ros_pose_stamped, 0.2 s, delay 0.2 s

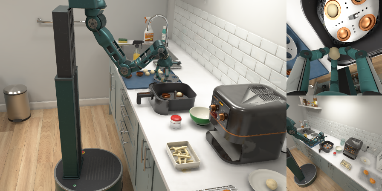R 517 -65 139, 0 1 -100, -73 -68 0, 28, tips 0 -23 152, 19 11 152, -19 11 152. Base. Camera 255 -1823 878, 7 90 -44, 100 -5 5
pose: {position: {x: 0.5173, y: -0.0650, z: 0.1387}, orientation: {x: -0.917, y: 0.399, z: 0.003, w: 0.003}}
gripper: {position: 0.0284}
thumb: {thumb_x: 0.0000, thumb_y: -0.0228, thumb_z: 0.1519}
index: {index_x: 0.0194, index_y: 0.0112, index_z: 0.1519}
middle: {middle_x: -0.0193, middle_y: 0.0111, middle_z: 0.1521}
base: {forward: 0.0000, left: 0.0000, turn_left: 0.000}

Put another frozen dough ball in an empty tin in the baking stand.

pose: {position: {x: 0.5447, y: -0.1624, z: 0.1172}, orientation: {x: -0.884, y: 0.467, z: 0.000, w: 0.001}}
gripper: {position: 0.0124}
thumb: {thumb_x: 0.0000, thumb_y: -0.0183, thumb_z: 0.1504}
index: {index_x: 0.0139, index_y: 0.0077, index_z: 0.1494}
middle: {middle_x: -0.0128, middle_y: 0.0076, middle_z: 0.1495}
base: {forward: 0.0001, left: 0.0000, turn_left: -0.001}
